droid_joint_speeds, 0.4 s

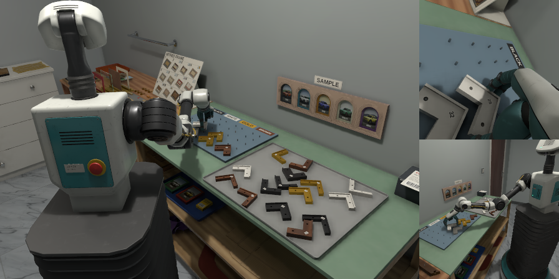R joints 55 2 54 0 -64 3, 719 -251 46, 3 0 -100, 100 -6 3, 69, tips 15 5 125, 24 89 125, 6 89 125, -10 43 56, -22 42 51. Torso joints 268. Base. Camera -752 -371 754, 88 6 -47, 3 -100 -6

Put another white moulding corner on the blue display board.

[-0.01, 0.00, -0.09, 0.00, 0.10, 0.00, 0.44, 0.000, 0.000, 0.000, 0.000, 0.000, 0.000, 0.000, 0.000, 0.000, 0.000, 0.000, 0.000, 0.000, 0.000, 0.000, 0.000, 0.000, 0.000, 0.000]
